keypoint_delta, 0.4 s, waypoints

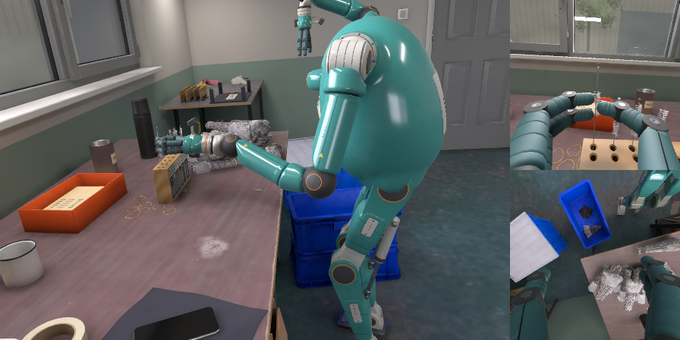R 215 131 1802, 0 100 0, -34 0 -94, 126, tips 0 -75 146, 12 74 147, -12 74 147. L -331 320 1172, -99 -10 10, 11 0 99, 3, tips 0 11 130, 12 -9 131, -12 -9 130. Base. Camera 1273, -3 35 94, 100 8 0

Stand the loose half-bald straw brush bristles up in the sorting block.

R500500500 L497536500500507495500507504t500493496i500505498m500506497 B500500500
